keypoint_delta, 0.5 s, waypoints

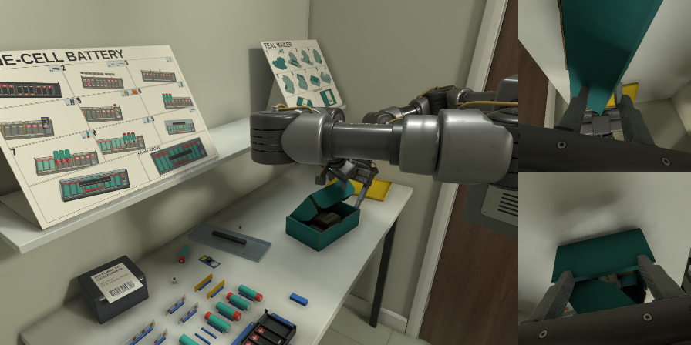R 304 538 1016, -36 87 -33, 68 0 -73, 83. L 250 438 950, 25 80 54, -65 -27 71, 39. Base. Camera 613, 0 39 92, 100 0 0

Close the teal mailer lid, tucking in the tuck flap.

R498515499503503505510502499 L505519494495495504488498512 B500500500
